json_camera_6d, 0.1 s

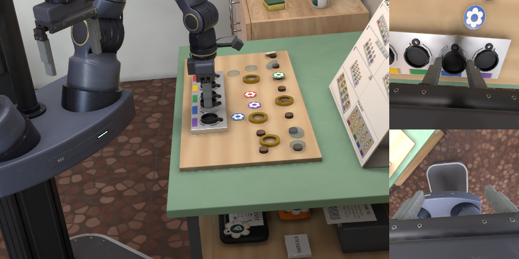R -239 -142 1221, 9 87 49, -62 43 -65, 110. L 36 -82 1625, 9 87 48, -3 49 -87, 43. Camera 1583, -9 -87 -49
{"right": {"position": [-0.239, -0.142, 1.221], "rotation": [0.779, 0.243, -0.578, -0.621, 0.432, -0.654], "gripper": 0.110}, "left": {"position": [0.036, -0.082, 1.625], "rotation": [0.995, -0.066, -0.069, -0.028, 0.488, -0.872], "gripper": 0.043}}

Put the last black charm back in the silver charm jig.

{"right": {"position": [-0.239, -0.142, 1.221], "rotation": [0.778, 0.244, -0.580, -0.622, 0.431, -0.654], "gripper": 0.110}, "left": {"position": [0.037, -0.079, 1.630], "rotation": [0.995, -0.061, -0.081, -0.040, 0.492, -0.869], "gripper": 0.038}}
